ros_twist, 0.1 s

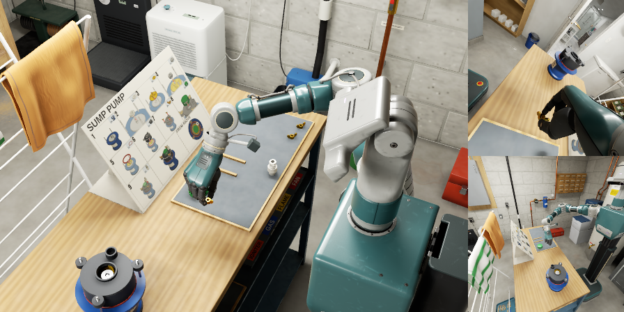R 489 -198 111, 1 -1 -100, 14 99 -1, 3, tips 15 34 124, 16 60 126, 7 44 68, -10 41 61, -21 41 55. Base. Camera -16 620 1194, 33 -64 -70, -89 -45 -1

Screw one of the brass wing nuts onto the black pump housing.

twist: {linear: {x: 0.040, y: 0.248, z: 0.093}, angular: {x: -0.05, y: 0.03, z: -0.83}}
gripper: {position: 0.000}
thumb: {thumb_x: 0.001, thumb_y: -0.009, thumb_z: 0.010}
index: {index_x: 0.000, index_y: 0.000, index_z: 0.000}
middle: {middle_x: 0.000, middle_y: 0.000, middle_z: 0.000}
ring: {ring_x: 0.000, ring_y: 0.000, ring_z: 0.000}
little: {little_x: 0.000, little_y: 0.000, little_z: 0.000}
cmd_vel: {linear: {x: 0.000, y: 0.000}, angular: {z: 0.00}}
